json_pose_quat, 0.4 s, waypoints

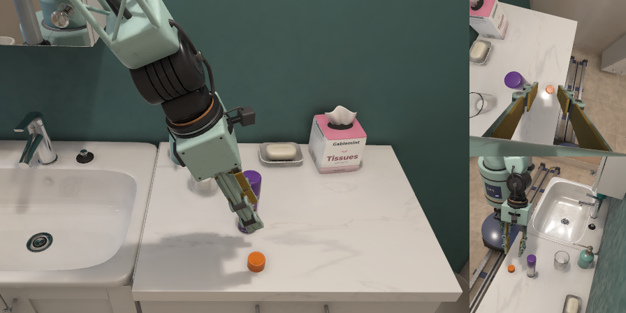R 652 401 170, 40 5 -92, 12 -99 0, 55. Camera 596 -148 765, 3 76 -64, 100 -2 3
{"arm": {"position": [0.652, 0.401, 0.170], "rotation": [0.014, -0.977, -0.057, -0.203], "gripper": 0.055}}

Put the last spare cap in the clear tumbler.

{"arm": {"position": [0.658, 0.386, 0.076], "rotation": [0.012, -0.975, -0.051, -0.217]}}
